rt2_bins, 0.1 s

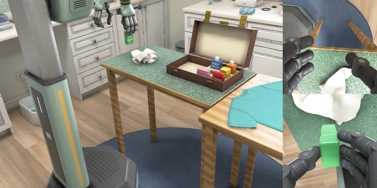R 424 32 989, 0 0 -100, -19 -98 0, 22, tips 0 -20 144, 23 20 147, 0 20 146, -23 20 147. L 435 269 991, -1 0 -100, 100 2 -1, 47, tips 0 33 145, 23 -31 147, 0 -32 147, -23 -31 147. Base. Camera -583 -1195 1462, 57 66 -49, 73 -68 -8

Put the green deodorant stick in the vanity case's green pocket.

0 133 105 128 129 128 112 240 128 128 128 128 128 128 128 128 128 128 128 128 128 127 128 128 128 128 159 128 128 128 128 128 128 128 128 128 128 128 128 128 128 128
